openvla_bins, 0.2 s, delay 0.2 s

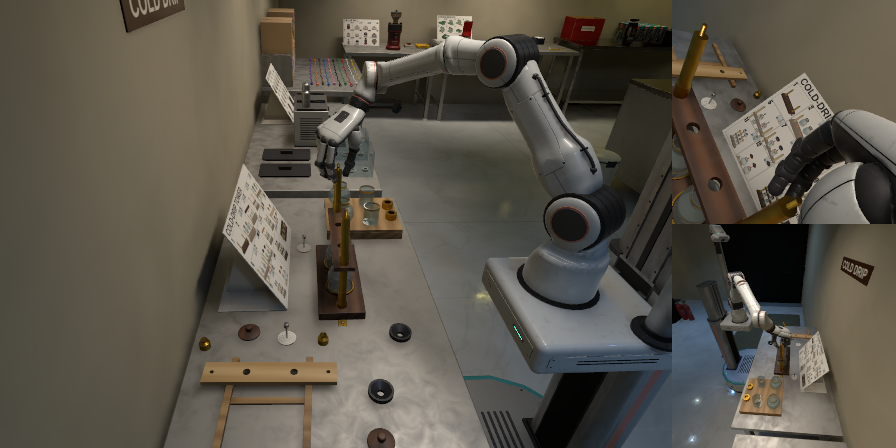R 9 -152 1259, -4 84 54, -79 31 -54, 30, tips 21 41 176, 33 92 178, 9 92 178, -14 57 94, -30 55 85. Base. Camera 840, 3 -85 -53

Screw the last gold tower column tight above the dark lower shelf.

127 128 128 129 107 115 39 128 131 128 128 124 128 128 125 128 128 128 128 128 128 128 128 128 128
